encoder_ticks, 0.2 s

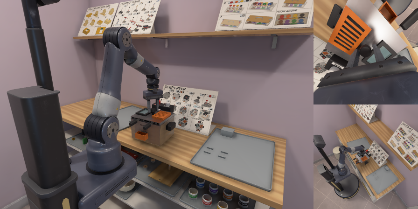R joints -6 26 90 0 64 126, 478 46 184, 0 0 -100, -87 48 0, 42. Torso joints 505. Base. Camera -376 -580 563, 78 55 -31, 57 -82 0
1975,2340,3073,2045,2779,3476,42,505,0,0,2048

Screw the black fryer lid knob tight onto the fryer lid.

1976,2340,3073,2044,2778,3158,42,505,0,0,2048
